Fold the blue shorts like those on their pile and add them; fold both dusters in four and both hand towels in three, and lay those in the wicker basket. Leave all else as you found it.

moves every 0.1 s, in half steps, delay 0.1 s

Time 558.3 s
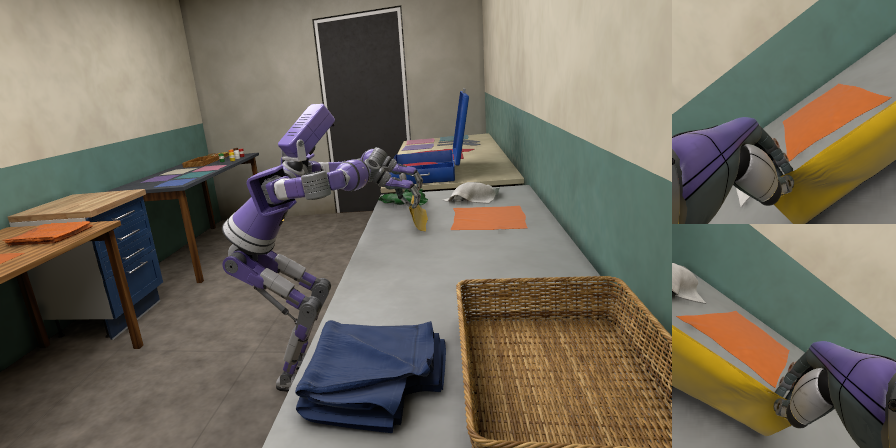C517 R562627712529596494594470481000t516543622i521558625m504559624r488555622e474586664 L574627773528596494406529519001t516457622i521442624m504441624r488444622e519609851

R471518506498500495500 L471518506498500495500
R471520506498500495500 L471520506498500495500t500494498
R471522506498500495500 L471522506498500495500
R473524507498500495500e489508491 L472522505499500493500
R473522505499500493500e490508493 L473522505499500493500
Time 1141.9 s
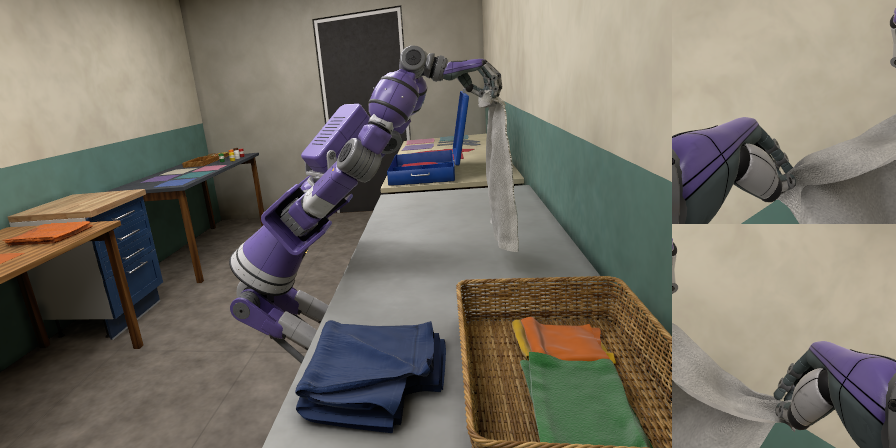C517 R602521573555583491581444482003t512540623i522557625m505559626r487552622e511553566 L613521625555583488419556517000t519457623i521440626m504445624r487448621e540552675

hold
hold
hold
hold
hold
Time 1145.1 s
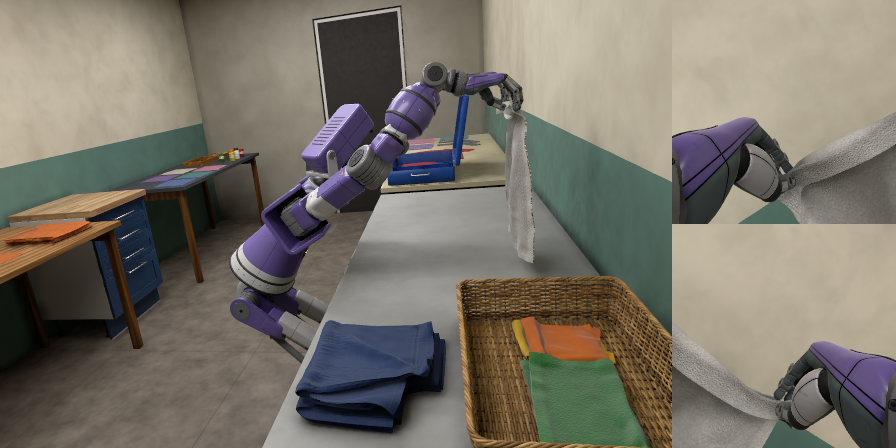C517 R617531575558581491579441483003t512540623i522557625m505560626r487552622e518559568 L628531629557581488420558516000t519457623i521440626m504445624r487448621e547559681

R510508502501498498500 L511506505e503502503
R505504502 L505504502e503504503
R503502499500500500500 L503504499
hold
hold
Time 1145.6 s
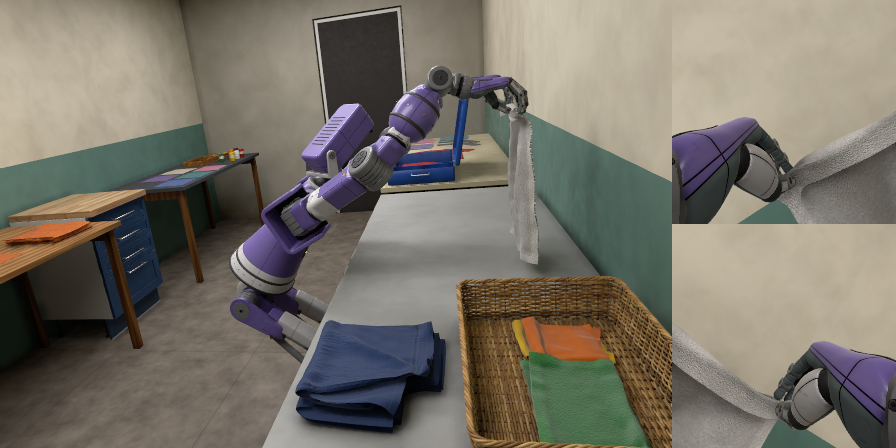C517 R619533575558581492579441484003t512540623i522557625m505560626r487552622e519560569 L630533630558581488421559516000t519457623i521440626m504445624r487448621e548559683

hold
hold
hold
hold
hold
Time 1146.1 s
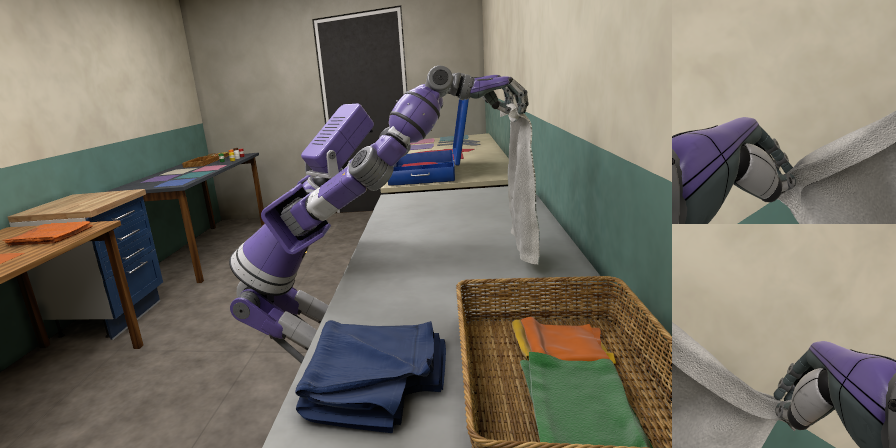C517 R619533575558581492579441484003t512540623i522557625m505560626r487552622e519560569 L630533630557581488421559516000t519457623i521440626m504445624r487448621e548559683

hold
hold
hold
hold
hold
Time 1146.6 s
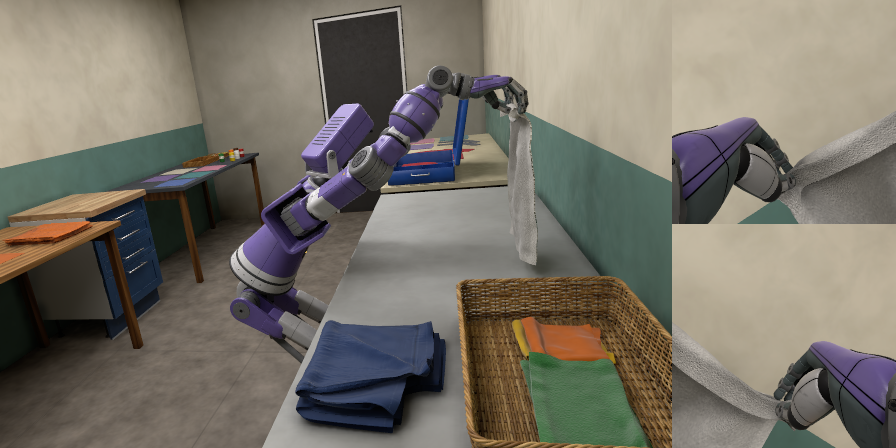C517 R619533575558581492579441484003t512540623i522557625m505560626r487552622e519560569 L630533630557581488421559516000t519457623i521440626m504445624r487448621e548559683

hold
hold
hold
hold
hold
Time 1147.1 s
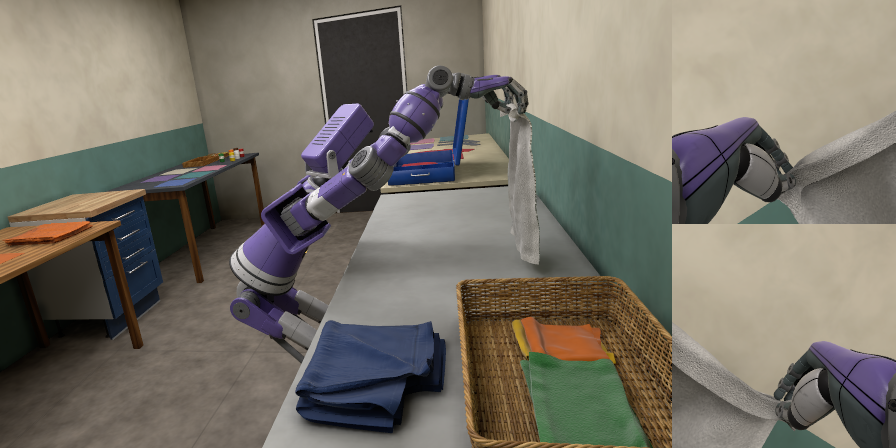C517 R619533575558581492579441484003t512540623i522557625m505560626r487552622e519560569 L630533630557581488421559516000t519457623i521440626m504445624r487448621e548559683

hold
hold
hold
hold
R498504499 L500504500
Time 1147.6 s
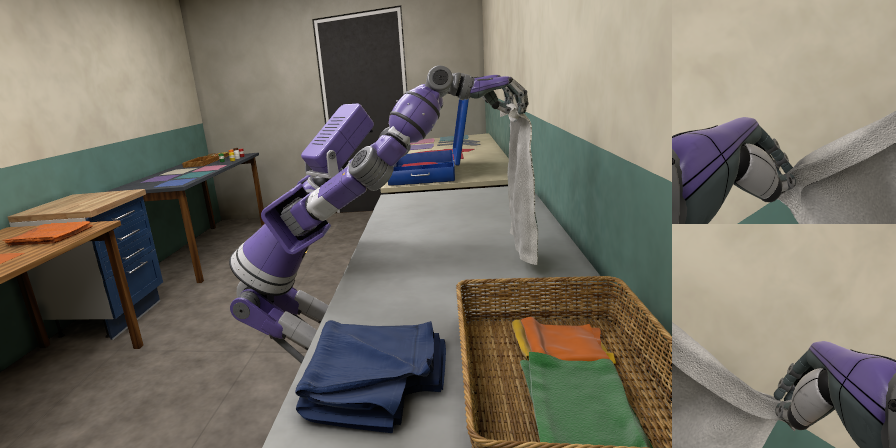C517 R619533575558581492579441484003t512540623i522557625m505560626r487552622e519560569 L630533630557581488421559516000t519457623i521440626m504445624r487448621e548559683

R498510499 L499508502
R496518500 L497518501
R493526501 L493524501502500501500
R488534501501500503500 L490534502
R484538501 L485538504501500503500
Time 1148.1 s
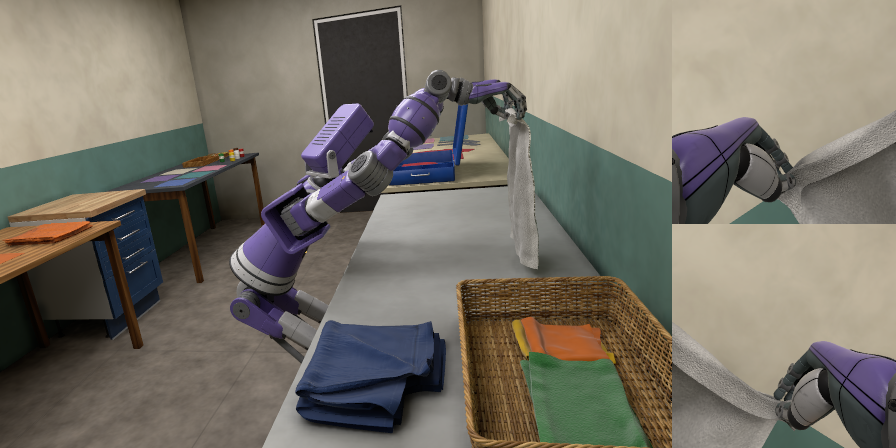C517 R618537576558581491579441484003t512540623i522557625m505560626r487552622e518562565 L629537630557581489420558516000t519457623i521440626m504445624r487448621e551563685

R480536504500500504500 L480538506500500504500
R476532504500500504500 L475532506500500504500
R469528506502500505500 L471528506500500504500
R462526507502500505500i498487495 L464526508502502505500
R459524508501500507500 L459524508501502507500
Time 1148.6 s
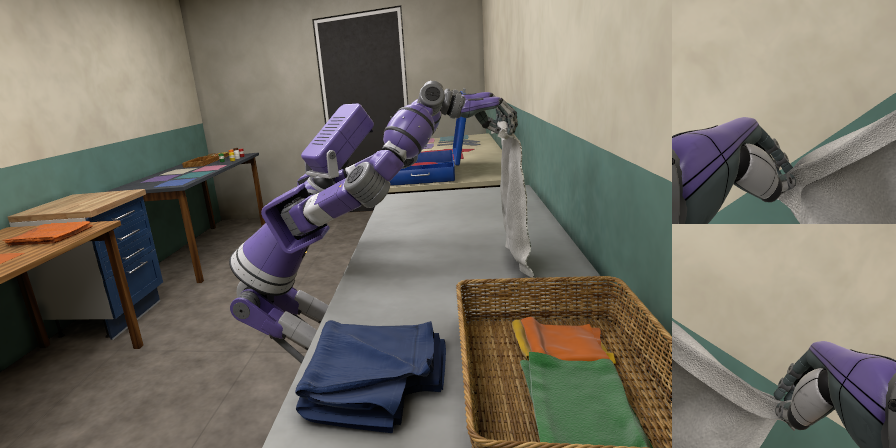C517 R611547577555583492581445483003t512540623i522557625m505559626r487552622e514569555 L622547632554583489419556517000t519457623i521440626m504445624r487448621e556572693

R458524509501500507500 L458522509501500507500
R458526509501500507500 L460526510501500507500
R462526507502500505500 L463526509502500505500
R464528508502500505500i500487495 L464528508502500505500
R465528508502500505500 L464530506502500505500
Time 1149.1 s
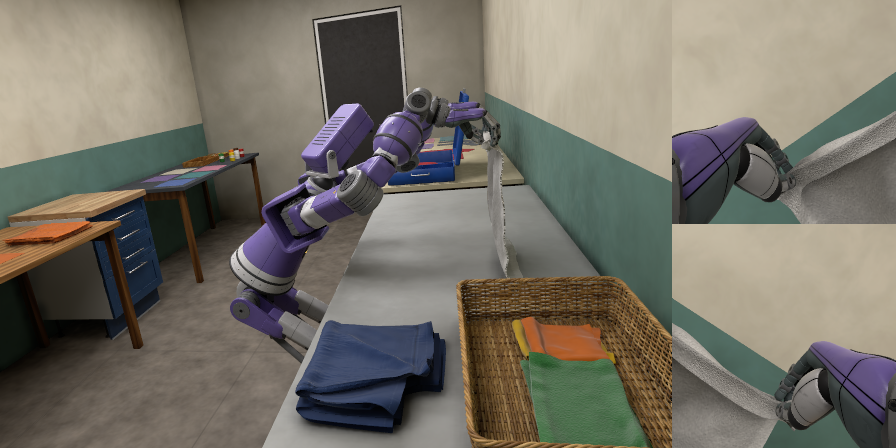C517 R601553579551586493584448483003t512540623i520556625m505559626r487552622e510572550 L612553634551585490416552517000t519457623i521440626m504445624r487448621e557576697

R466528507501500507500 L466530507501500507500
R466532507 L465532508501500507500e503510517
R466532507502498505500 L467530509502500505500
R468530507502500505500 L468530507502500505500
R468530507499500506500 L467532505502500505500
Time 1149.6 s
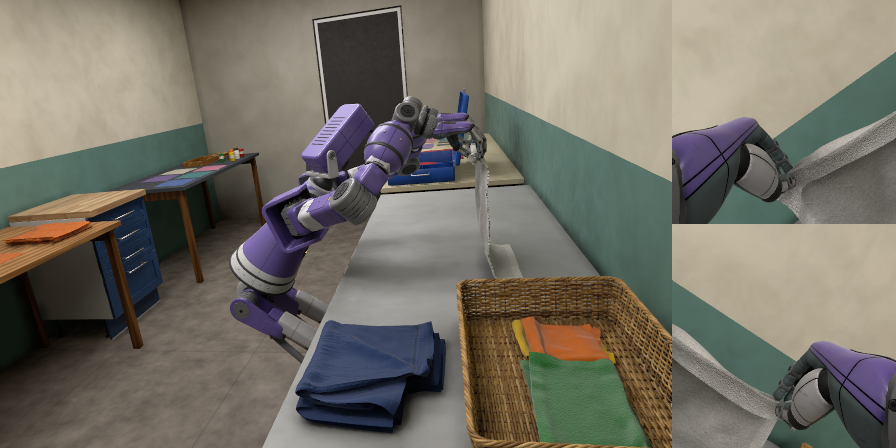C517 R592561581548588494586452482003t512540623i522556625m505559626r487552622e505575545 L603561636547588491414548518000t519457623i521440626m504445624r487448621e559580702

R465532508499500506500 L466532507502500505500
R466530507502500505500 L467530509500500504500e501508518
R466530507502500505500 L467530509500500504500e498496523
R466530507 L465530508502500505500e496490527
R465530508500500504500 L466530507502500505500e496492527
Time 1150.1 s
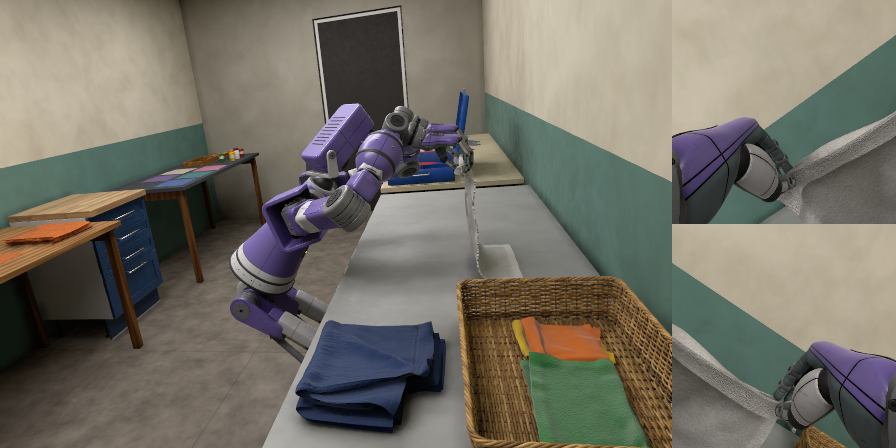C517 R583570583544590495588456482003t512540623i522556625m505559626r487552622e500578541 L594570638544590491412545518000t518457623i521440626m504445624r487448621e559583706

R466530507502500505500 L466530507500500504500e495488526
R466532507 L466532507500500504500e494486528
R466530507500500504500 L465530508502500505500e493484525
R466530507500500504500 L465530508502500505500e494488523
R468532507502500505500 L466530507500500504500e493486521
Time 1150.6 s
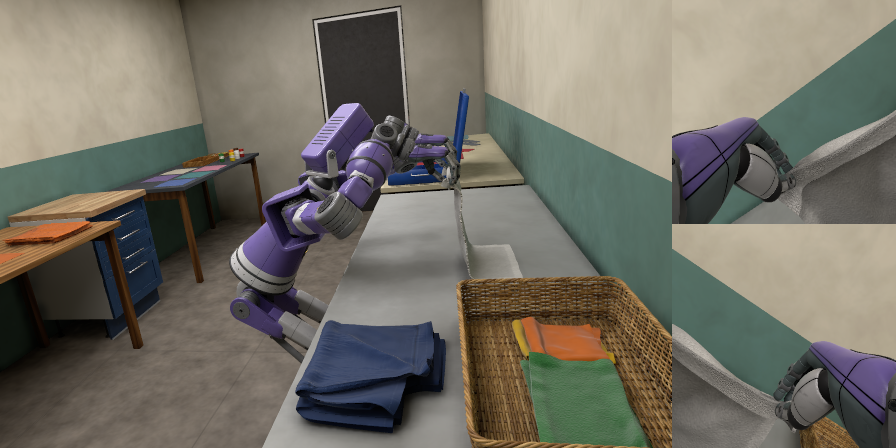C517 R573578584541591495589459482003t512540623i522556625m505559626r487552622e494581537 L585578640540591492411541518000t518457623i521440626m504445624r487448621e558580713

R468530507502500505500 L469528506500500504500e493488519
R473524507 L473524505500500504500e493484516
R478520505 L478522505502500505500e495490511
R486512502501500503500 L485512504e496490509
R491510500 L490510502e496492509
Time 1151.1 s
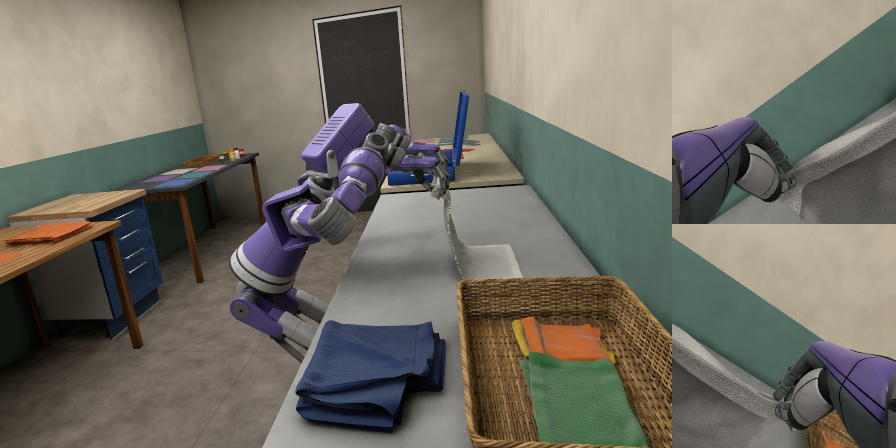C517 R566585586539592496590461482003t512540623i522556625m505559626r487552622e490584535 L578585641537592493409538518000t518457623i521440626m504445624r487448621e556576717

R496504500499500502500 Le497492507
hold
R500498500
hold
hold
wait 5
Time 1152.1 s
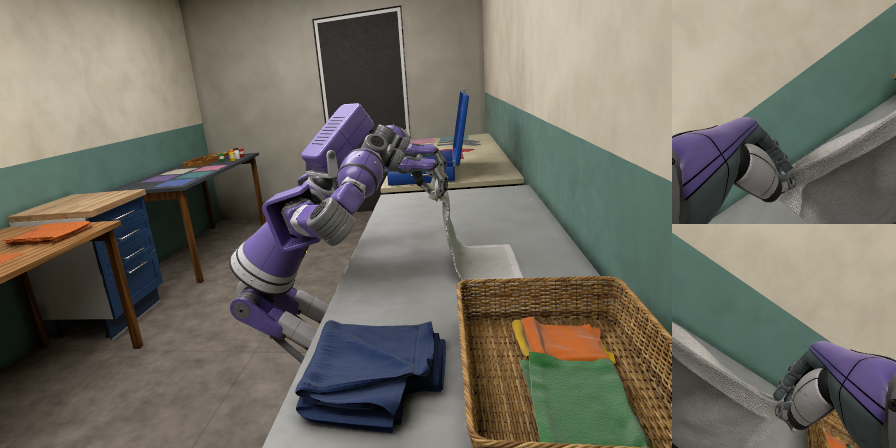C517 R565586586537593496591462482003t512540623i522556625m505559626r487552622e489584534 L577585641537593493409538519000t518457623i521440626m504445624r487448621e555575718

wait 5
R503500499 L503500499 B499500500
R504500500 L504500500 B498500500
R507500499 L505500498 B497500500
R507500499 L507500499 B496500500
R510500498 L510500498 B495500500
R512500497 L512500497 B494500500
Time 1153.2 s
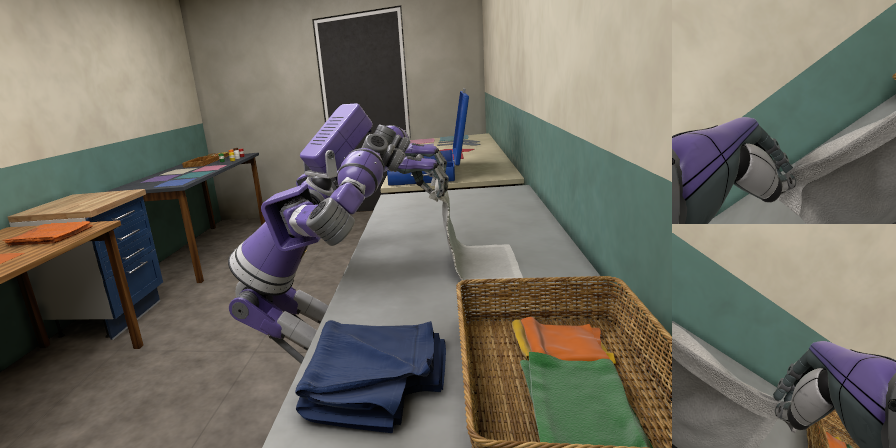C517 R566586586537593496591462482003t512540623i522556625m505559626r487552622e489584535 L577586641537593493409538519000t518457623i521440626m504445624r487448621e554575718

R515500496 L514500498 B492500500
R515500496 L517500497 B491499500
R517498497 L517500497 B491499500
R520498496 L520500496 B490499501
R521500497 L524500496 B489500501
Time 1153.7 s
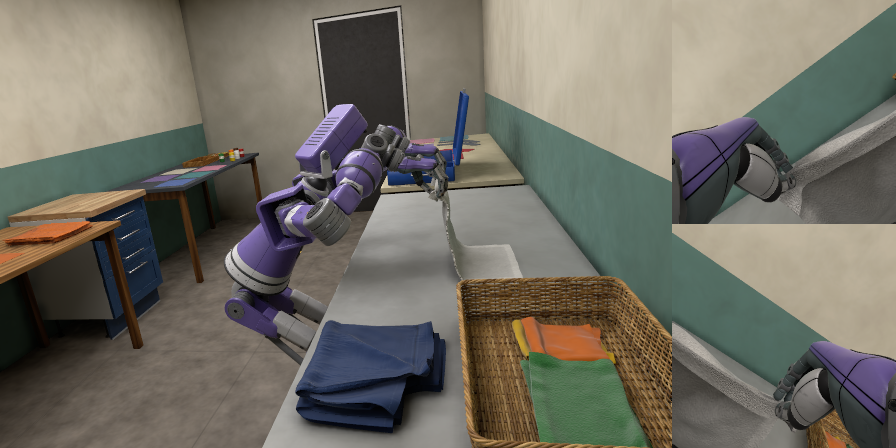C517 R566585586537593496591463482003t512540623i522556625m505559626r487552622e487584536 L577586641537593493409538519000t518457623i521440626m504445624r487448621e551576719

R521500497 L524498496 B488500500
R522500495 L522498495 B488500500
R527500493 L525500494 B487499500
R529500494 L527500495 B486499500
R527500495 L528500495 B485499500
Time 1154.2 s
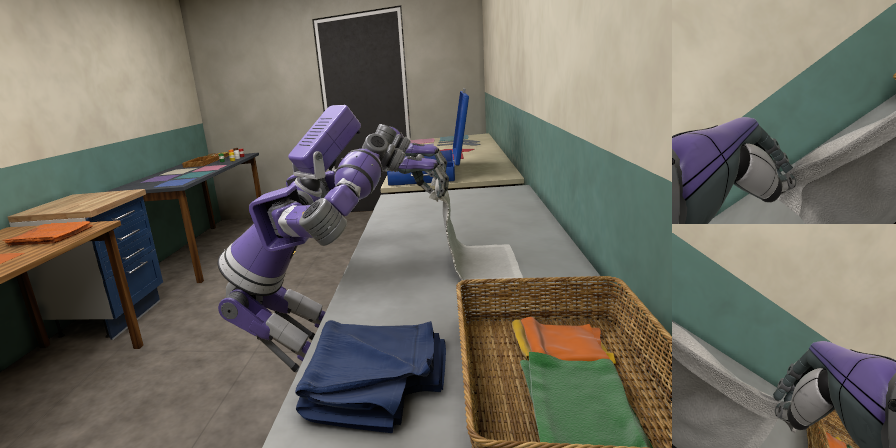C517 R566585586537593496591463482003t512540623i522556625m505559626r487552622e484585539 L577585641537593493409537518000t518457623i521440626m504445624r487448621e545577719

R527500495 L529500494 B484499500
R529500494 L531500494e500500500 B484499500
R532500493 L532500493 B484500500
R534500493 L533500495 B484500501
R534498493 L534500493498502499500 B483499501
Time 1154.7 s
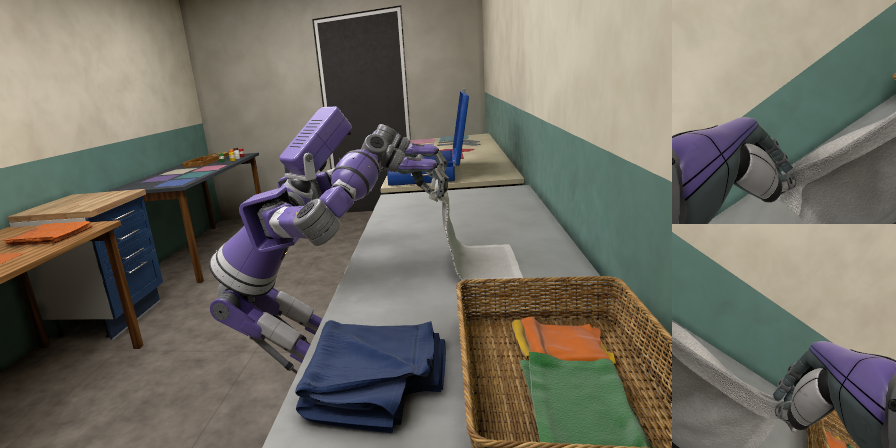C517 R566586586537593496591463482003t512540623i522556625m505559626r487552622e480585542 L577586641537593493409537519000t518457623i521440626m504445624r487448621e537578719

R532500493 L534500493 B482499500
R532500493 L532498493 B482499500
R534500493 L532500493500500500500 B482499500
R536500494 L536502492 B482499501
R533500491501502498500 L535500492 B483500500
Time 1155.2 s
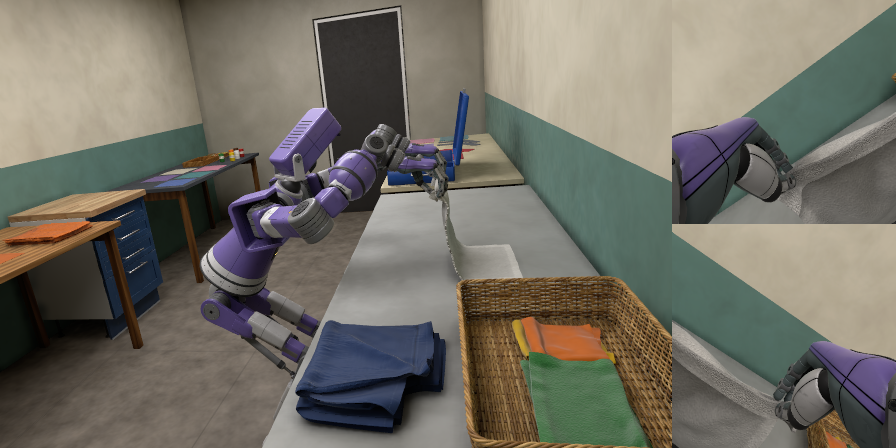C517 R565586586537593496591463482003t512540623i522556625m505559626r487552622e476586547 L577586641537593493409537519000t518457623i521440626m504445624r487448621e529579719

R534500493 L534498493 B483500500
R534502493 L534500493e501496489 B483499500
R534500493 L534500493 B482499501
R532498493500500500500 L532498493 B483499501
R532500493 L533500495 B483499500
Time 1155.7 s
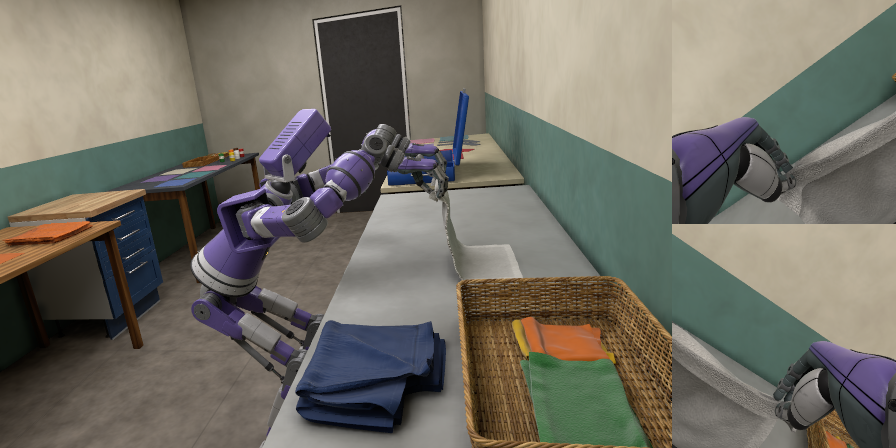C517 R565585586537593496591462481003t512540623i522556625m505559626r487552622e471585553 L577585641537593493409537519000t518457623i521440626m504445624r487448621e518579717

R532500493 L531500494 B484499500
R532500493 L532500493 B484499500
R528500495 L529498494 B484499500
R528500495 L529500494 B485500500
R527500493 L527500495 B485500500
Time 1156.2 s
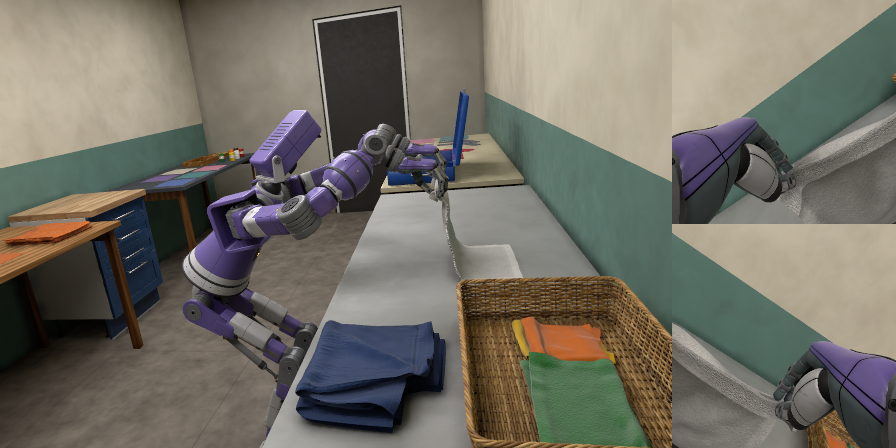C517 R565586586537593496591463481003t512540623i522556625m505559626r487552622e468585557 L577586640537593493409537519000t518457623i521440626m504445624r487448621e512580714

R527500495 L527500495 B486500500
R524500496 L527500495 B487499501
R522500495 L524500496 B488499501
R522500495 L522502495500502500500 B489499500
R520500494 L521500497 B490500500
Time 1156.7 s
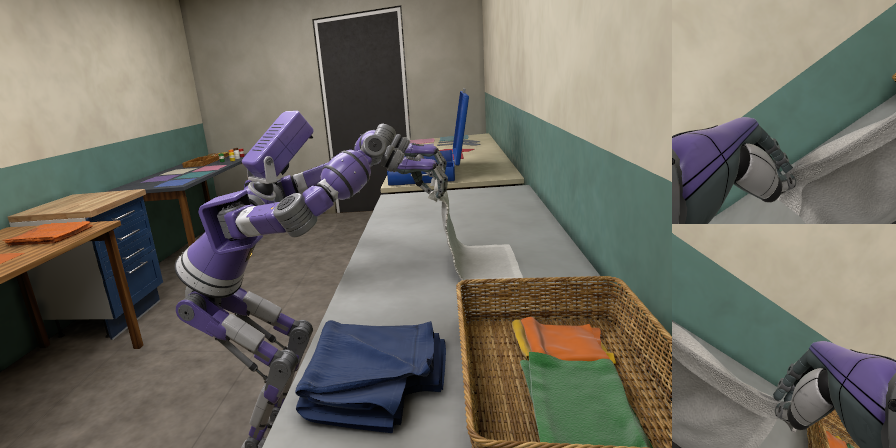C517 R565586586537593496591463482003t512540623i522556625m505559626r487552622e465584562 L577586641537593493409537519000t518457623i521440626m504445624r487448621e505580711

R518500495 L519500498 B490500500
R517502497 L517500497 B491500500
R514500498 L515500496 B492499500
R512500497 L512498497 B493499500
R512500497 L512500497 B494500500
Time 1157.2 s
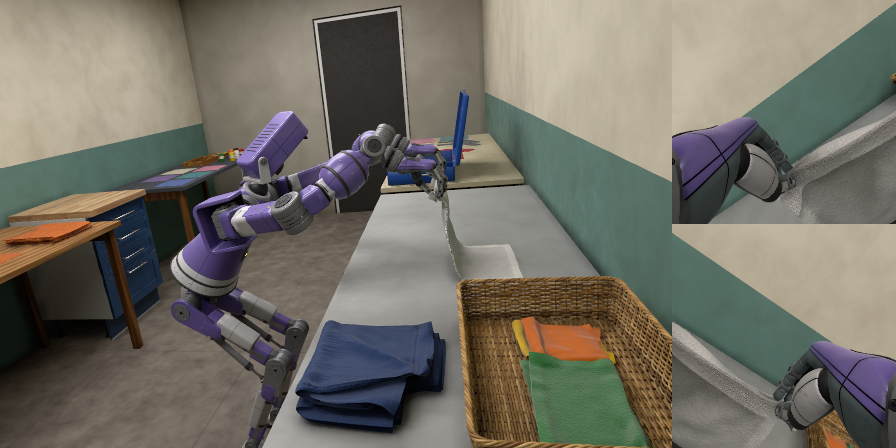C517 R565586586538593496591462482003t512540623i522556625m505559626r487552622e462584566 L577586640537593492409537519000t518457623i521440626m504445624r487448621e499580708

R510500498500502500500 L508500497 B496500500
L507500499 B497500500
R505500498 B497500500
L503500499
hold
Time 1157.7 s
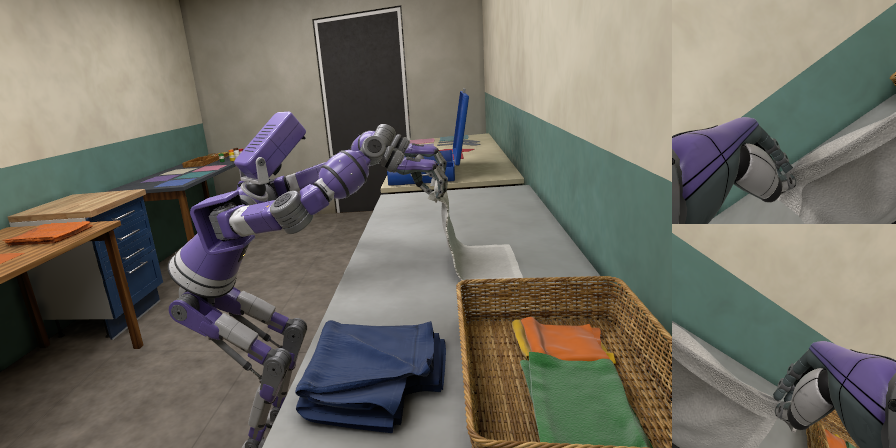C517 R565586585537593496591462481003t512540623i522556625m505559626r487552622e461584567 L576586640537593492409537519000t518457623i521440626m504445624r487448621e498580707

hold
hold
R500500500
hold
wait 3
R497502501 L497502501
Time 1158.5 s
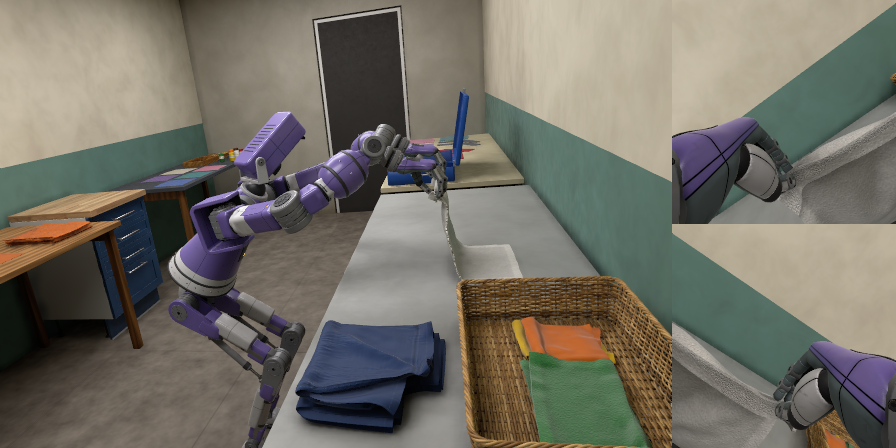C517 R565585586538593496591462481003t512540623i522556625m505559626r487552622e461583568 L577586640537593492409538519000t518457623i521440626m504445624r487448621e498580707

R495506502 L493506501
R488514503 L488514503
R483520503 L482520505
R476526504501500503500 L476526504501500503500
R473528507 L473528507
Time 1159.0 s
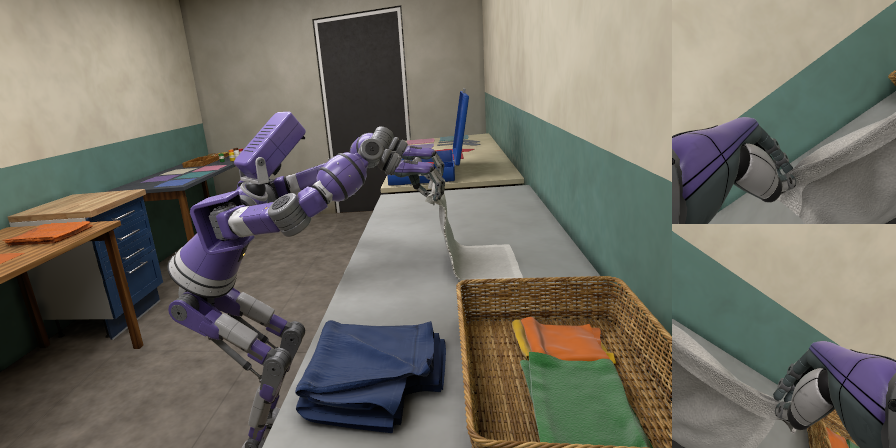C517 R563588586538593495591462481003t512540623i522556625m505559626r487552622e460585565 L574588641537593492409538519000t518457623i521440626m504445624r487448621e498582710

R471532506501500503500 L470532508501500503500
R468534507 L470534508
R467534509501500503500 L468536507500500504500
R468534507 L468534507
R470534508500500504500 L467534509
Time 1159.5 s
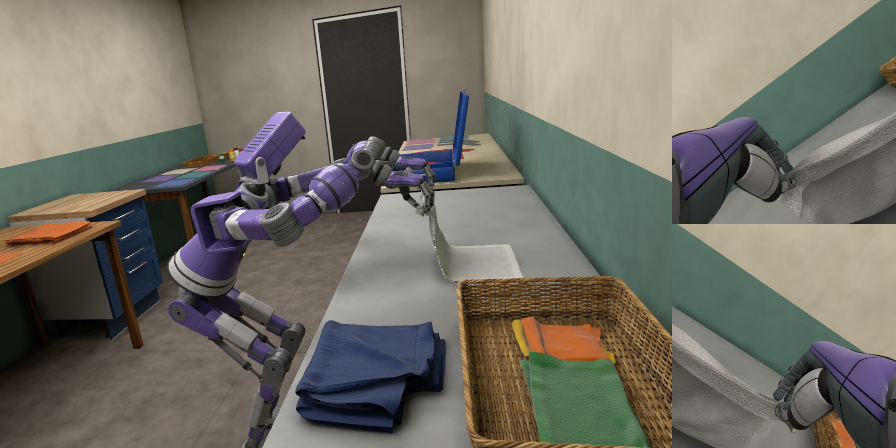C517 R555597588536593496591464481003t512540623i522556625m505559626r487552622e454590559 L566597643535593493409536519000t518457623i521440626m504445624r487448621e499587717

R470534508 L468534507501500503500e499514526
R468534507 L468534507e498508523
R468536507501500503500 L468534507501500503500e499510517
R468534507 L468532507501500503500
R468536507 L468538507500500504500
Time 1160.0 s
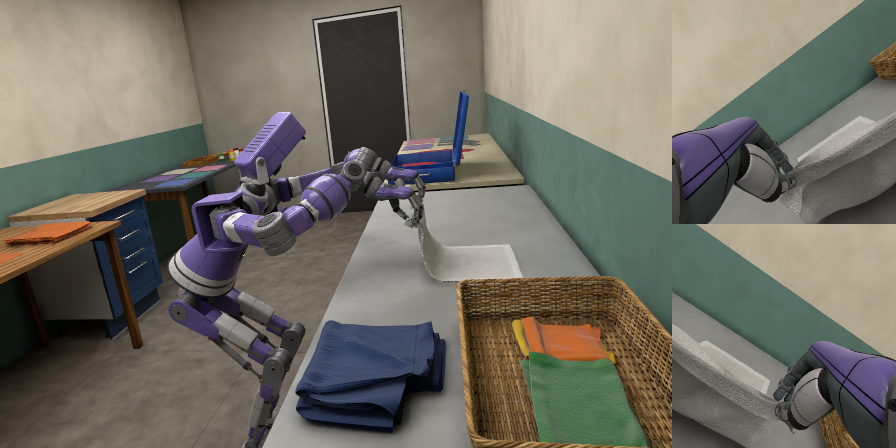C517 R546605590534594496592466481002t512540623i522556625m505559626r487552622e449594554 L558605645534594493408535519000t518457623i521440626m504445624r487448621e499590723

R470534508501500503500 L468534507
R468534507500500504500 L468534507501500503500
R469534506 L468534507501500503500
R469534506501498503500 L468536507
R468534507501498503500 L468534507501500503500
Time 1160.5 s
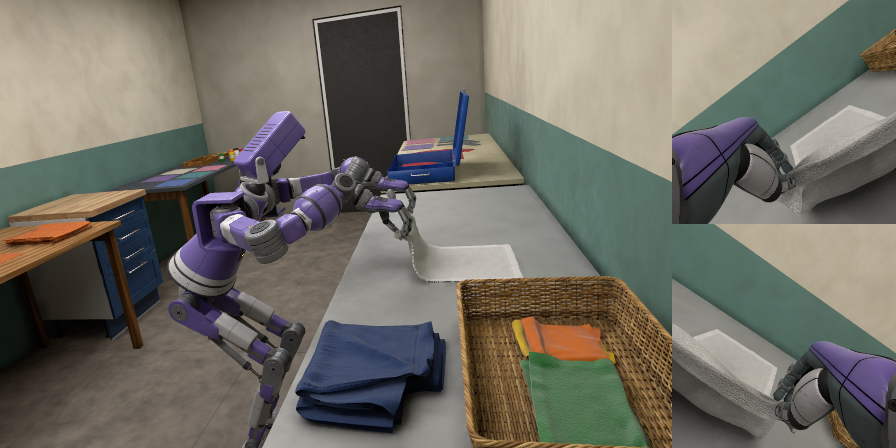C517 R538615592532595497593468481002t512540623i522556625m505559626r487552622e444598551 L549615647532595493407532519000t518457623i521440626m504445624r487448621e498596728

R468534507501500503500 L469534506500500504500
R468536507500500504500 L468536507502500505500
R468536507501500507500 L468536507502500505500
R469534506 L469534506502500505500e498510508
R469534506502500505500 L471534506502500505500e498508510
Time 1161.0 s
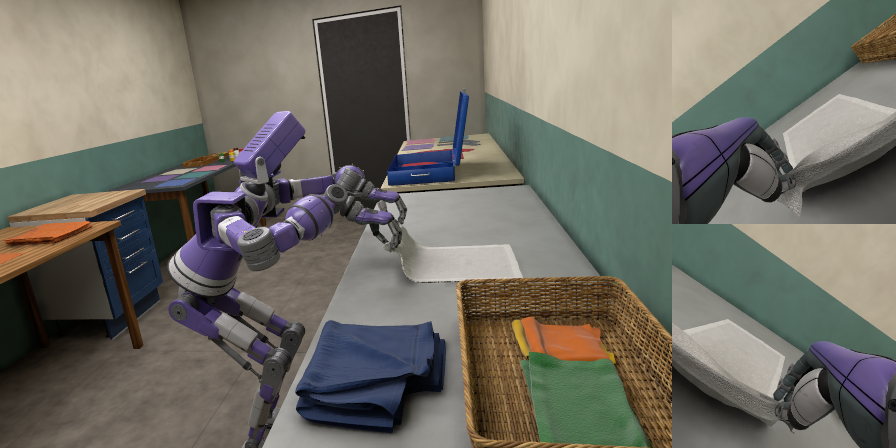C517 R528625594529596498594471481002t512540623i522555625m505559626r487552622e437602547 L540625649528596494406529519000t518457623i521440626m504446624r487448621e497601731

R469534506501500507500 L471534506502500505500
R471532506 L468534507499500506500
R470534508500500504500 L468534507501500507500
R468534507502500505500 L468532507502500505500
R469534506501500507500 L469532506502500505500
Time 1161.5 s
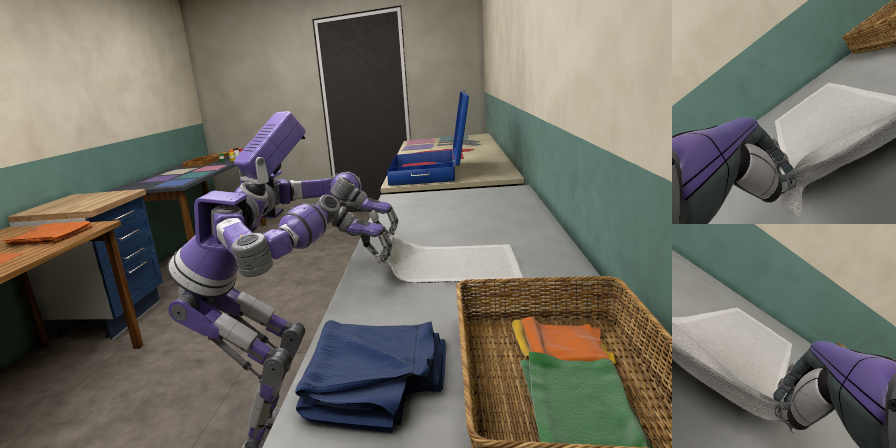C517 R521633596525597498595475481002t512540623i522555625m505559626r487552622e434604546 L532633650524597495405525520000t518458623i521440626m504446624r487448621e497604733

R469534506501500507500 L469534506501500507500
R468532507501500507500 L471534506501500507500
R471530506503500508500 L471532506503500508500e498512504
R475526506503500508500 L473526505501500507500e498506504
R478522505501500507500 L478520505501500507500
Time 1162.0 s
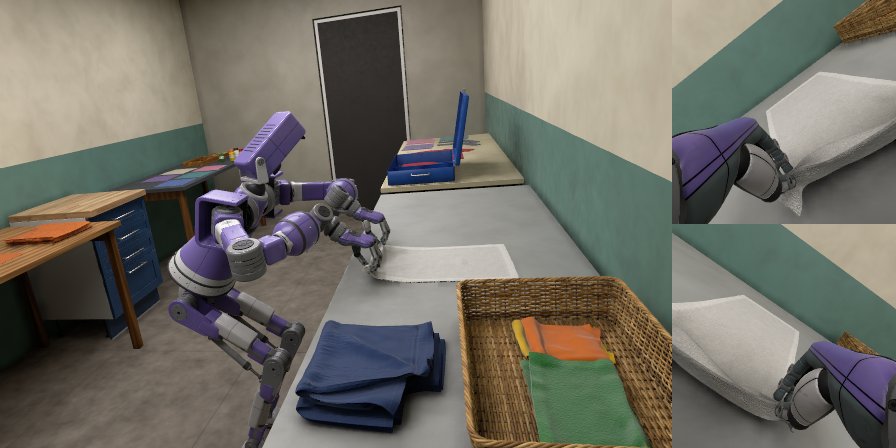C517 R512642597520598500596481480002t512540623i522555625m505559626r487552622e430607544 L524642652519598496404519520000t518458623i521440626m504446624r487448621e496609734

R485514504500500504500 L485514504
R490510502 L490510502501500503500
hold
hold
hold
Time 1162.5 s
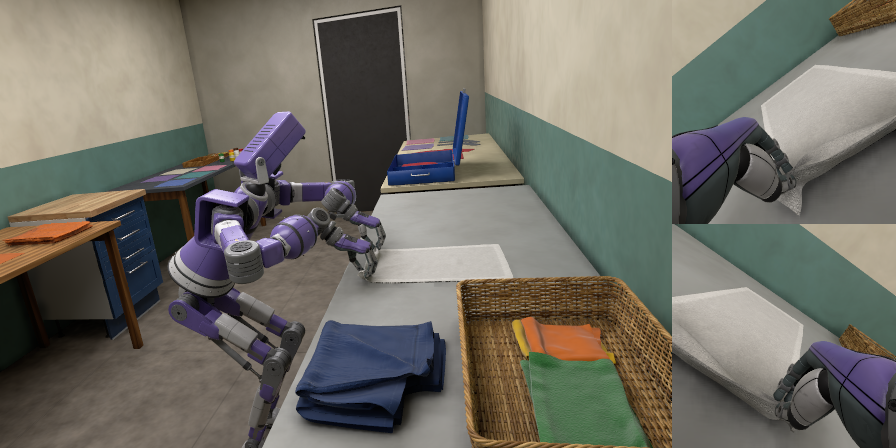C517 R509646598516599500597484480002t512540623i522555625m505559626r487552622e429607544 L520645653515599497403516520000t518458623i521440626m504446624r487448621e496610734

hold
Rt505518493i498489496m500492497 L498500499t499484493i499515495
R497500501t504509497i499495498m500496498r500503500 Lt498493497i500509497m500500499r500496500
Rt503499500i499501499m500499499r500507500 L497500501t497504500i500503499m500497501r500493500
R496500500t503495501i500504500m500501500r500508500 L497500501t497507501i500501499m500495501r500493500
Rt503492501i500506500m499503500r500507500 L496500500t496510501i500498499m500493501r500493500
R497500501 L496500500i500498500m500495501r500496500
R497500501t500494500i500505500m500505500r500505500 Lt499507500i500495500m500495500r500495500
